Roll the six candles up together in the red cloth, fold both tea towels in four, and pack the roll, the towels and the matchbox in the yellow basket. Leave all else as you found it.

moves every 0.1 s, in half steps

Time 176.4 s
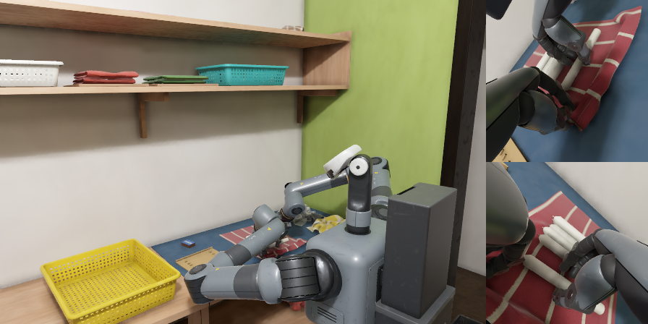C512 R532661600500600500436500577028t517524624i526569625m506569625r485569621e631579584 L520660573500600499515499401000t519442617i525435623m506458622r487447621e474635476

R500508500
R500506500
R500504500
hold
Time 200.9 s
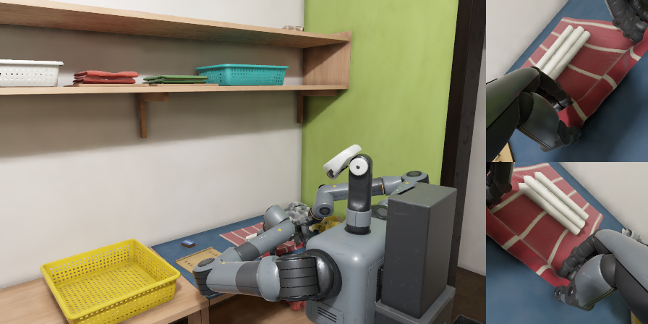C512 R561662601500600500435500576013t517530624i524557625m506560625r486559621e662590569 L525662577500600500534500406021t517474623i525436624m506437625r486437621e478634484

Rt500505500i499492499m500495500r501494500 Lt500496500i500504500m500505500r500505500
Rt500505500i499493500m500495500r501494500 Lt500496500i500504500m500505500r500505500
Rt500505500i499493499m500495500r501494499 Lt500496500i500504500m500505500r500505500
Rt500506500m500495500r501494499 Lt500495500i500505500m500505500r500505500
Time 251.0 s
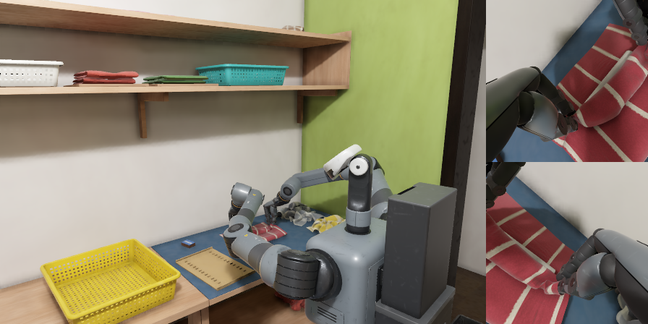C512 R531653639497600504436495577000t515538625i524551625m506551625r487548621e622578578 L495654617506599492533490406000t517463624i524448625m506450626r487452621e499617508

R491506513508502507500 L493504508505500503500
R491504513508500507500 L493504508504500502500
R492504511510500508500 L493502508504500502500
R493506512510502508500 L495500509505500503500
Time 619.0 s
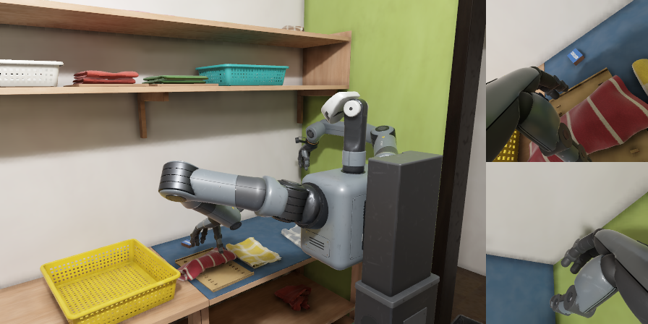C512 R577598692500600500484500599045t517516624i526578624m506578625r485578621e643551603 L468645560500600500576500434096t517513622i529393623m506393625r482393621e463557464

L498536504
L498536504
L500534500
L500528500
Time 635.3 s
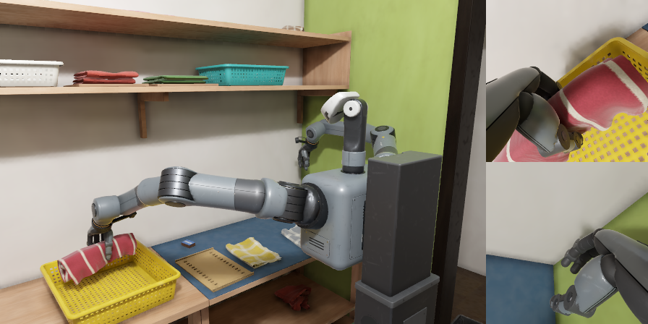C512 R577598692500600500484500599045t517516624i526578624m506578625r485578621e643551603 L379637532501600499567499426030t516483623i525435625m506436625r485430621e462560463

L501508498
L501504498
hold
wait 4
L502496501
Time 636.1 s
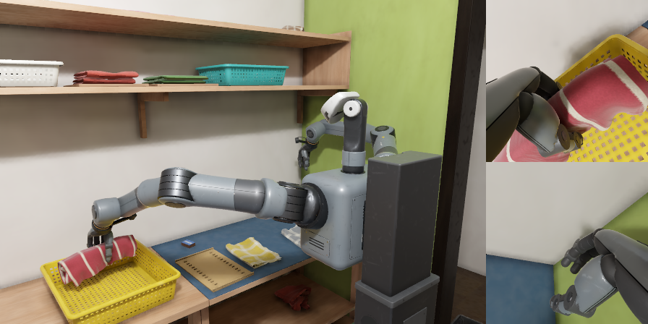C512 R577598692500600500484500599045t517516624i526578624m506578625r485578621e643551603 L379639532501600499567499426030t516483623i525435625m506436625r485430621e462560464

hold
hold
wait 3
L500498500502500501500
L500502500504500505500
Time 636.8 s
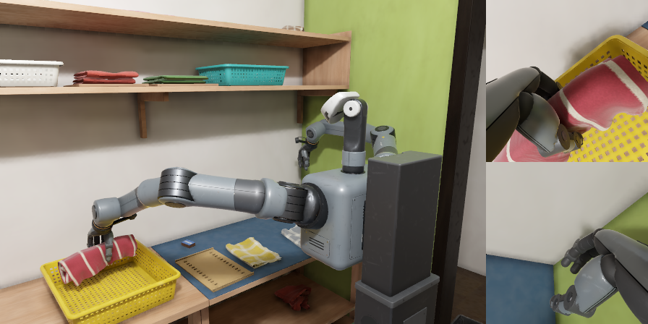C512 R577598692500600500484500599045t517516624i526578624m506578625r485578621e643551603 L379639532500600500567499426030t516483623i525435625m506436625r485430621e462560463

L500506500504500505500
L500508500504500505500
L499512502504500505500
L498514504504500505500e498498508
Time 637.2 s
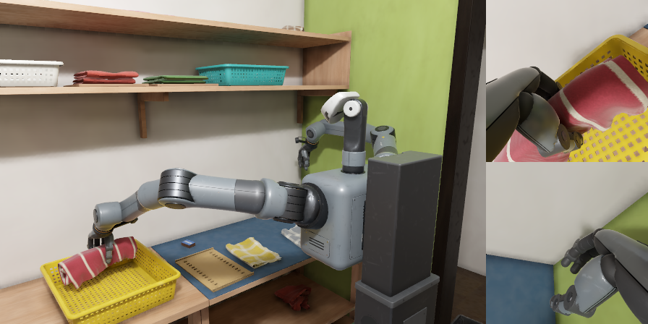C512 R577598692500600500484500599045t517516624i526578624m506578625r485578621e643551603 L378641532497600503567505426030t516483623i525435625m506436625r485430621e462561462

L497516505505500503500e497502510
L495516504504500505500
L496520503504500505500
L497518505504500505500m500508498
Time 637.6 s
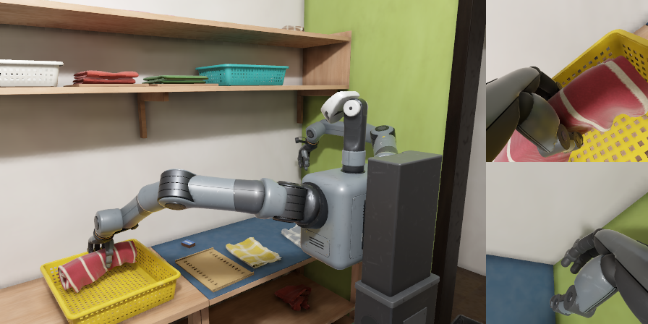C512 R577598692500600500484500599045t517516624i526578624m506578625r485578621e643550603 L378645533494600506567508426030t516483623i525435625m506437625r485430621e461562464

L495518504504500505500
L496518503504500505500i499514496
L496516503506500506500t502480497m500508497
L498514504506500506500
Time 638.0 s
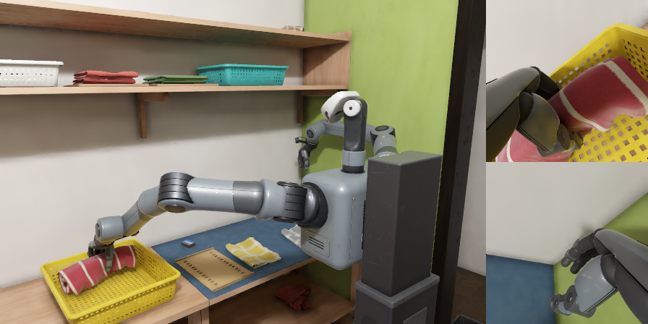C512 R577598692500600500484500599045t517516624i526578624m506578625r485578621e643550603 L376650534490599510566514427030t516483623i525436625m506437625r485430621e461564465

L498512504504500505500
L498510504504500505500m500508497
L498506499504500505500
L500502500505500503500
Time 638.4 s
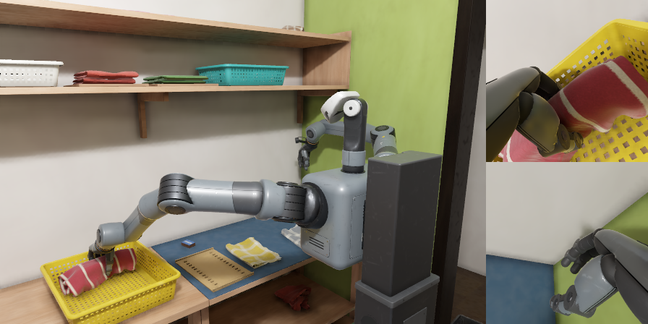C512 R577598692500600500484500599045t517516624i526578624m506578625r485578621e643550603 L376653535487598514566519427030t516483623i525436625m506437625r485431621e461565466

L500500500504500502500
hold
hold
hold
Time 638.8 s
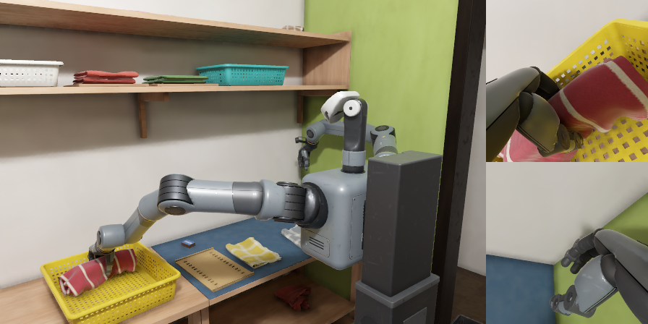C512 R577598692500600500484500599045t517516624i526578624m506578625r485578621e643550603 L376653535486598515566521427030t516484623i525436625m506437625r485431621e461566466

hold
L501500498
L501502498
L500504500
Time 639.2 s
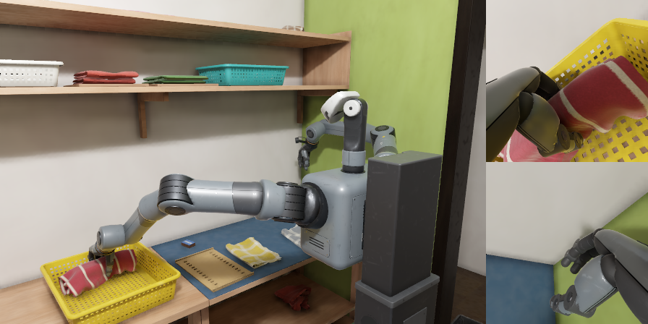C512 R577598692500600500484500599045t517516624i526578624m506578625r485578621e643550603 L376653535486598515566521427030t516484623i525436625m506437625r485431621e461566466

L500504500
L500506500
L500504500
L500504500
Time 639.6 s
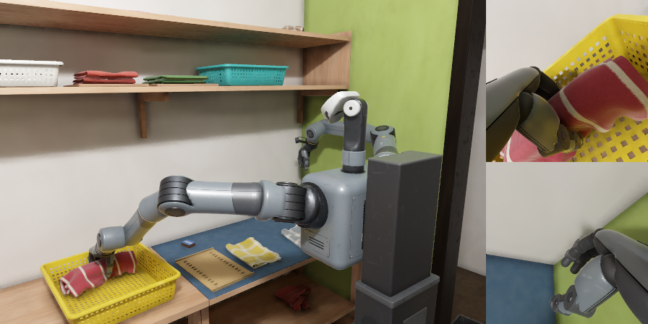C512 R577598692500600500484500599045t517516624i526578624m506578625r485578621e643550603 L376655535486598515566521427030t516484623i525436625m506437625r485431621e460567466

L501506498
L503506499
L500504500
L500502500
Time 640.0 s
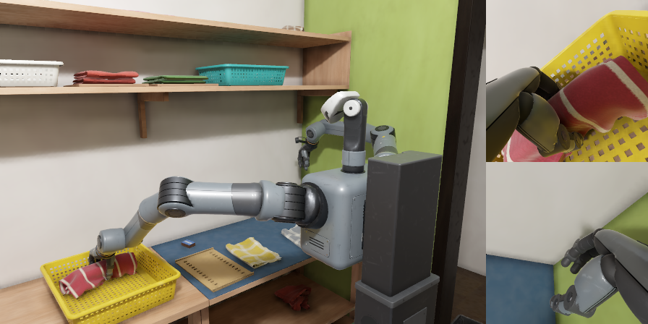C512 R577598692500600500484500599045t517516624i526578624m506578625r485578621e643550603 L376657535486598515566521427030t516484623i525436625m506437625r485431621e460568467

L501504498
L500504500
L500504500
L500504500
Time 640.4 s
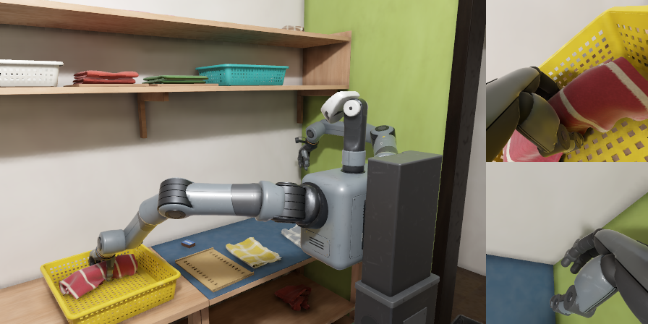C512 R577598692500600500484500599045t517516624i526578624m506578625r485578621e643550603 L376658535486598515566521427030t516484623i525436625m506437625r485431621e460569467

L500504500
L500504500
L501504498
L501508498
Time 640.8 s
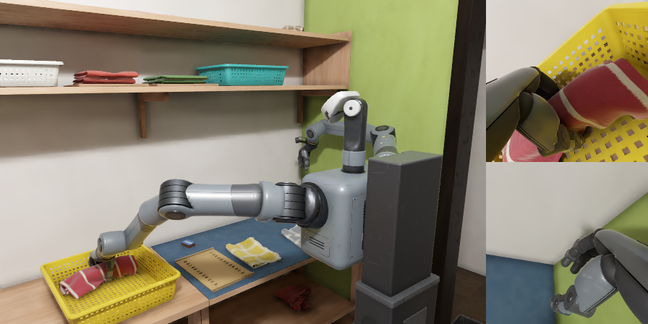C512 R577598692500600500484500599045t517516624i526578624m506578625r485578621e643550603 L376659535486598515566521427030t516483623i525436625m506437625r485431621e460570467

L501510498
L500498500
L500498500
hold
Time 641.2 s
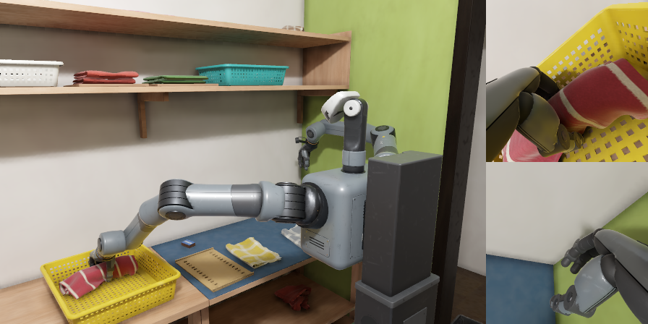C512 R577598692500600500484500599045t517516624i526578624m506578625r485578621e643550603 L376659535486598515566520427030t516484623i525436625m506437625r485431621e460570467

hold
hold
hold
L501500498t501483498i499510498m500504498r500499500
L502500496498500499500t501499502i501492502m500488501r499487502
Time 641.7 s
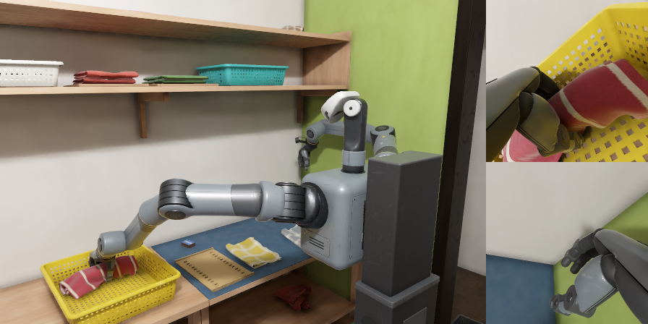C512 R577598692500600500484500599045t517516624i526578624m506578625r485578621e643550603 L376659535486598515566520427031t516483623i525435626m506436625r485429621e460569467

L503500495t501514502i502474501m500472501r498475501
L503500495498500499500t501521501i503468499m500468500
L505502496t500526498i503474497m500476498r498484499
L504504493496500498500t500521496i501488498m500487498r499491499
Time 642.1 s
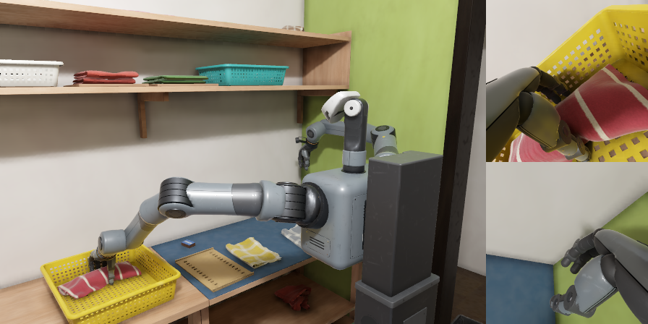C512 R577598692500600500484500599045t517516624i526578624m506578625r485578621e643550603 L377658535487598514566519427086t517504624i528402625m506402625r483404622e460568467

L503504495t500515496m500495499
L503502495499500497500
L505500496
L503500495498500499500t500497501m500501500
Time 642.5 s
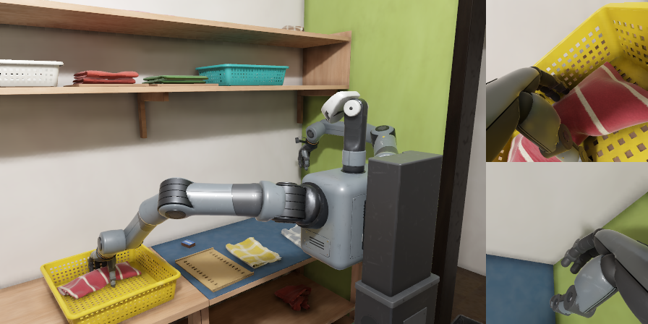C512 R577598692500600500484500599045t517516624i526578624m506578625r485578621e643550603 L377658533489599513566517427096t517515621i529399625m506399625r483400621e460568466

L504500497t500493502i500502500
L504500497498500499500t500492502
L505502496497500496500
L505502496
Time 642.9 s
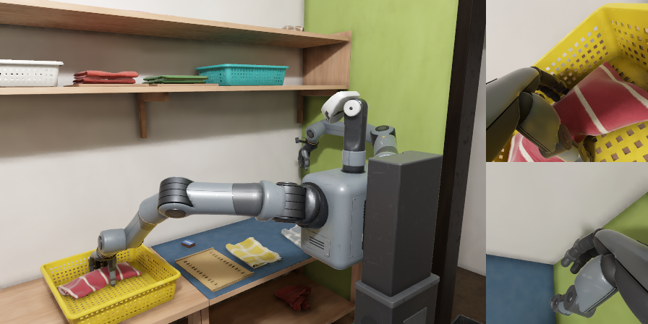C512 R577598692500600500484500599045t517516624i526578624m506578625r485578621e643550603 L378658533490599512566515427091t517507623i528400624m506399625r483400621e460568465

L503502495m500501500
L503502495496500498500i500502501
L503502495m500502500
L505504496
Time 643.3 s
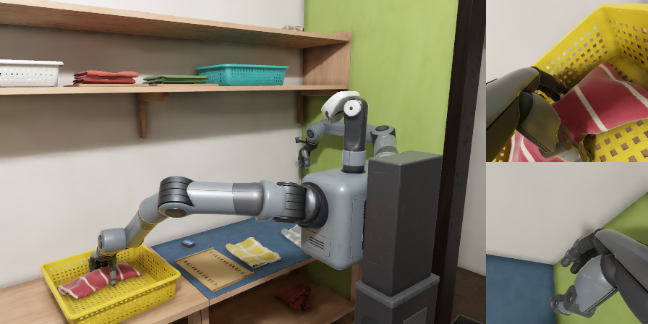C512 R577598692500600500484500599045t517516624i526578624m506578625r485578621e643550603 L379658532490599511566514426090t517506623i528400625m506399624r483400621e461567465

L505504496497500496500
L503504495m500502500
L503504495496500498500
L505506496496500498500
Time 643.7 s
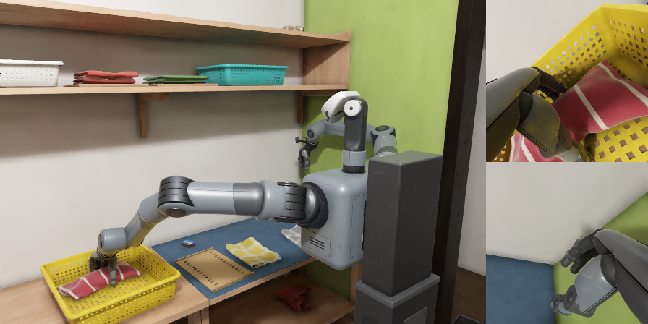C512 R577598692500600500484500599045t517516624i526578624m506578625r485578621e643550603 L379658531491599510566513426090t517506623i528400625m506400624r483400621e461567464

L505506496
L505506496496500495500
hold
hold
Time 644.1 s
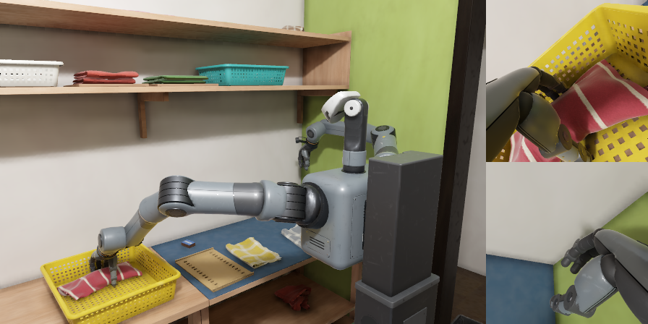C512 R577598692500600500484500599045t517516624i526578624m506578625r485578621e643550603 L380657531492599509566512426090t517506623i528400625m506399624r483400621e461566464

Lm500503501
Li500502500
hold
hold
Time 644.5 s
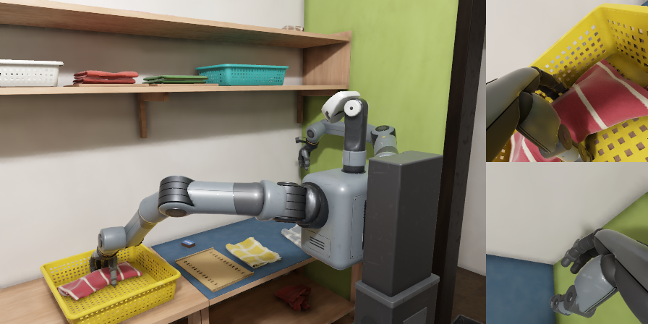C512 R577598692500600500484500599045t517516624i526578624m506578625r485578621e643550603 L380657531492599509566512426090t517506623i528401625m506399624r483400621e461566464

Lm500504501
hold
hold
L501506498
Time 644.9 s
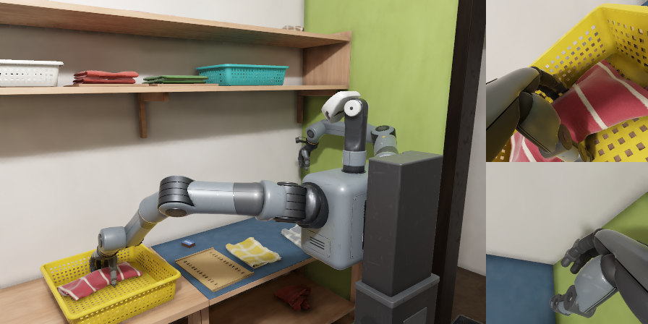C512 R577598692500600500484500599045t517516624i526578624m506578625r485578621e643550603 L380657531492599509566512426090t517506623i528401625m506399624r483400621e461566464

Li500501501
L501504498
L499500497
L498496499496500498500
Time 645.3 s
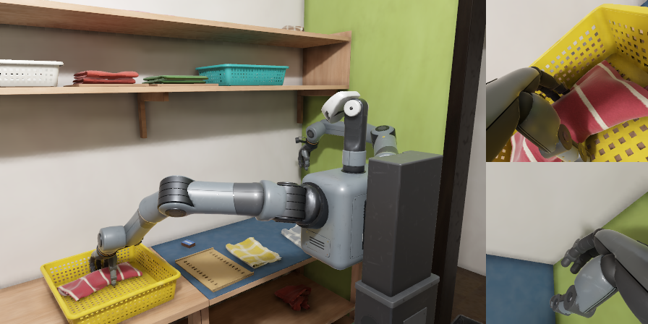C512 R577598692500600500484500599045t517516624i526578624m506578625r485578621e643550603 L380657530493599508566511426089t517507623i528402625m506401625r483400621e461566463

L498494499
L499490502i500499499
L499484502499500497500
L499480502m500499499
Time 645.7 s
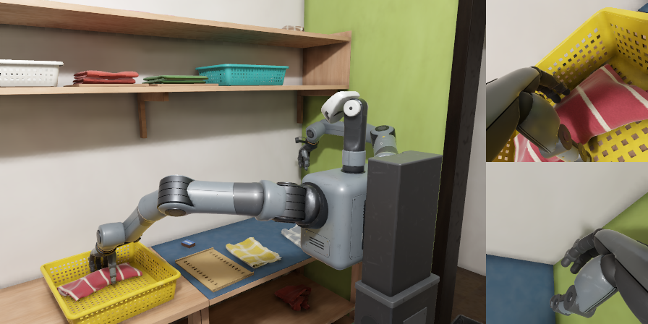C512 R577598692500600500484500599045t517516624i526578624m506578625r485578621e643550603 L380655531494600507566509426088t517507623i528401625m506403625r483400621e461566463

L498480499i500499500m500498499
L499478502m500497499
L502476501498500499500m500498500
L504472500
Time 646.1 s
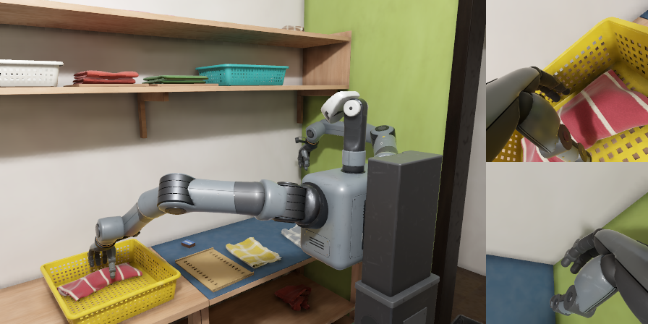C512 R577598692500600500484500599045t517516624i526578624m506578625r485578621e643550603 L380650531494600506566508426090t517507623i528400625m506400624r483400621e462564462

L504470500498500499500
L504468500
L507466499498500499500
L510464499
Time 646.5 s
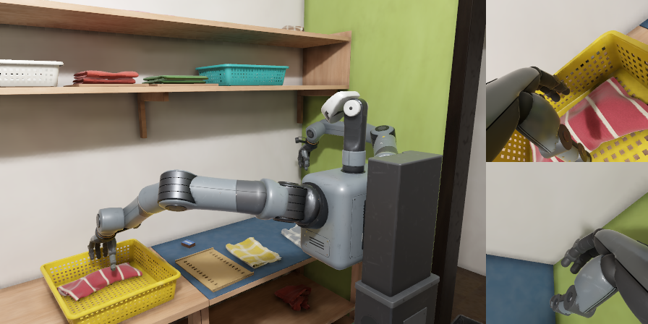C512 R577598692500600500484500599045t517516624i526578624m506578625r485578621e643550603 L381642530495600505567507426090t517507623i528400625m506400624r483400621e463561459

L513464501499500497500
L515462501
L520464502498502499500
L523466504
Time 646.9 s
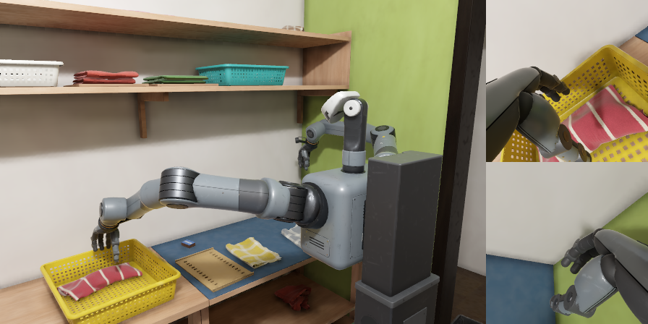C512 R577598692500600500484500599045t517516624i526578624m506578625r485578621e643550603 L385634531496600504566506425090t517507623i528400625m506400624r483400621e465558454

L529466505498500499500
L533468507499500497500
L539472508
L544476511498500499500
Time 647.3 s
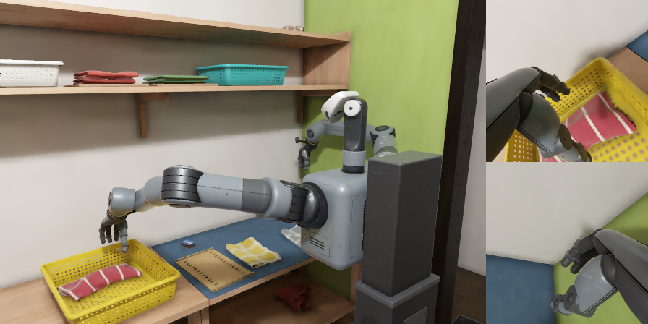C512 R577598692500600500484500599045t517516624i526578624m506578625r485578621e643550603 L391628532497600503566505425090t517507623i528400625m506400624r483400621e467556449

L549480511498502499500
L551482515
L552486513
L552488513
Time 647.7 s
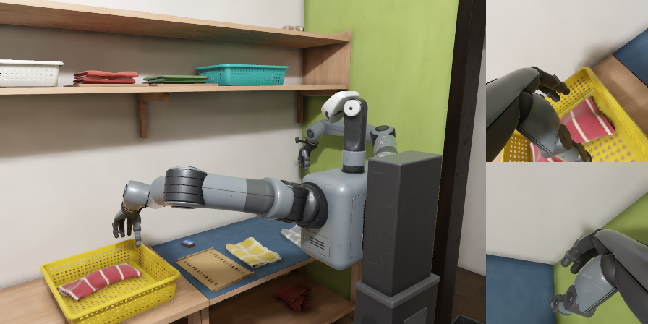C512 R577598692500600500484500599045t517516624i526578624m506578625r485578621e643550603 L402624535497600503566504425090t517507623i528400625m506400624r483400621e470555443

L550490514
L547494514499502497500
L542498511
L535496510
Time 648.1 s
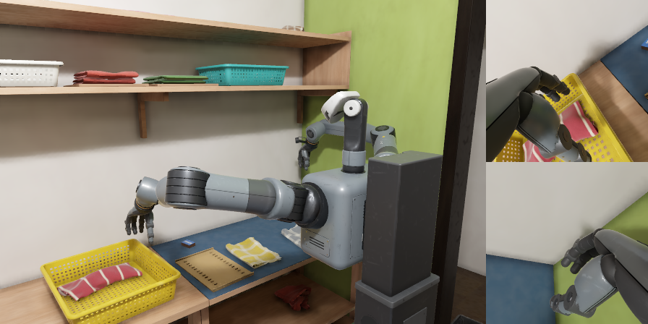C512 R577598692500600500484500599045t517516624i526578624m506578625r485578621e643550603 L413623537498600502565503424090t517507623i528400625m506400624r483400621e472555440

L527498506
L518498505
L510500503
hold
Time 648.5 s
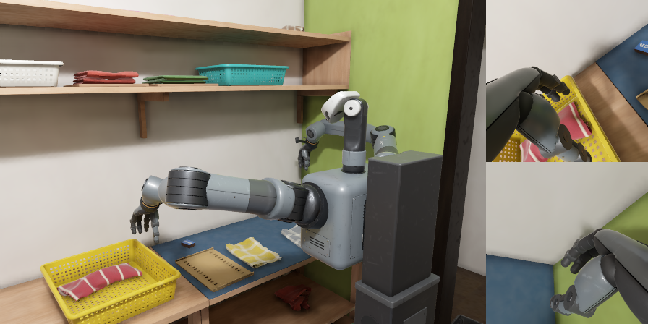C512 R577598692500600500484500599045t517516624i526578624m506578625r485578621e643550603 L417623539498600502565503424090t517507623i528400625m506400624r483400621e473554440

hold
hold
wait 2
L504500505498502499500t500495500i500504500m500504500r500503500
L511500508t500489500i499509500m500510500r501509500
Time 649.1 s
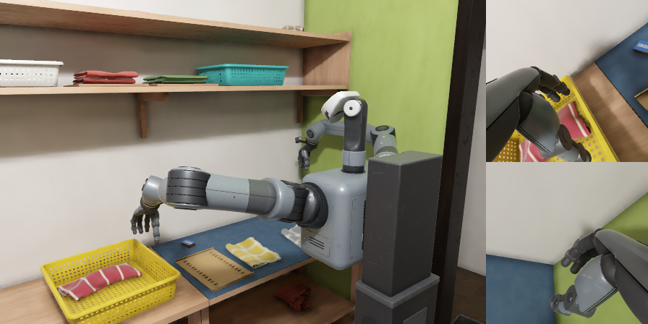C512 R577598692500600500484500599045t517516624i526578624m506578625r485578621e643550603 L418623539499600502564502423084t517504623i528403625m506402624r483402621e472554440

L523500517t500487500i499511500m500512500r501511500
L532502525498502499500t500487500i499511500m500512500r501511500
L540502531t500488500i499511500m500512500r501511500
L549502536500502500500t500494500i499509500m500505500r501510500
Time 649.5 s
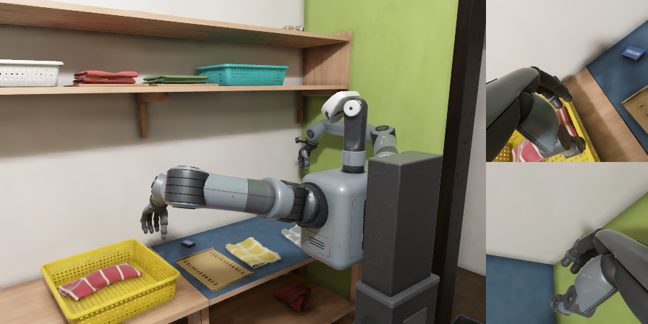C512 R577598692500600500484500599045t517516624i526578624m506578625r485578621e643550603 L424623544499600501564501423056t517489624i527416625m506416625r484415621e471554442

L557504542500502500500t500496500i500504500m500505500r500505500
L563506548498502499500t500499500m500501500r500503500e486494529
L566506550499502497500t500493500i500503500m500503500e485492535
L569504554t499500500i500501500m500501500
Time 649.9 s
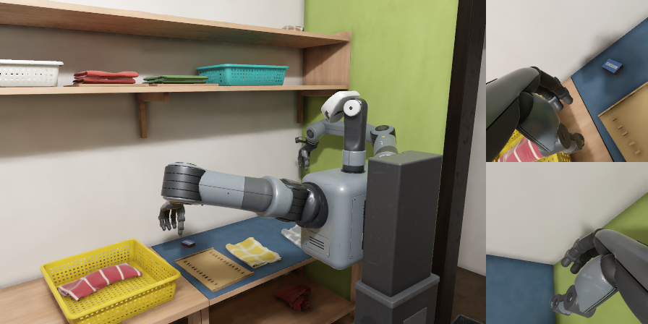C512 R577598692500600500484500599045t517516624i526578624m506578625r485578621e643550603 L439624556500600500562500422046t517483624i526422625m506421625r485421621e469554448

L572510556498502499500t500493499i500505499m500503499
L574510557498504499500t500502500i500500499m500501500
L574512557i500499500
L574514557e485498565
